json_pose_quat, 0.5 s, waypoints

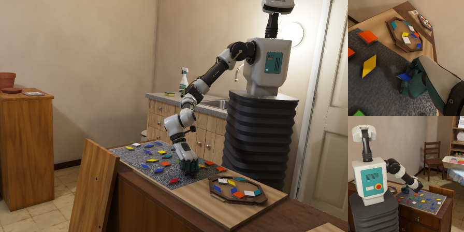R 408 -458 12, 0 0 -100, 84 54 0, 11, tips 17 27 107, 18 63 108, 7 43 74, -10 41 66, -21 39 59. Base. Camera 1486 -641 496, -97 10 -21, 8 99 7
{"arm": {"position": [0.408, -0.458, 0.012], "rotation": [0.001, 0.480, 0.877, -0.001], "gripper": 0.011, "thumb": [0.017, 0.027, 0.107], "index": [0.018, 0.063, 0.108], "middle": [0.007, 0.043, 0.074], "ring": [-0.010, 0.041, 0.066], "little": [-0.021, 0.039, 0.059]}, "base": [0.000, 0.000, 0.000]}

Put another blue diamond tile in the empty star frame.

{"arm": {"position": [0.407, -0.458, 0.013], "gripper": 0.000, "thumb": [0.017, 0.034, 0.104], "index": [0.019, 0.056, 0.105], "middle": [0.007, 0.043, 0.069], "ring": [-0.010, 0.041, 0.062], "little": [-0.020, 0.040, 0.055]}}
